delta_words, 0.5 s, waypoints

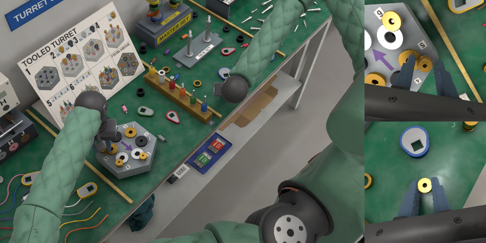R 185 1180 980, 2 77 63, 100 0 -3, 21. L -229 1116 691, 0 100 0, -100 0 -4, 32. Base. Camera 1198, 1 82 58, 100 -2 0

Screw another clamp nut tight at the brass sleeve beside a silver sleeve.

R right 0 tipaway 0 open 11 L right 0 ccw 3 close 3 B500500500
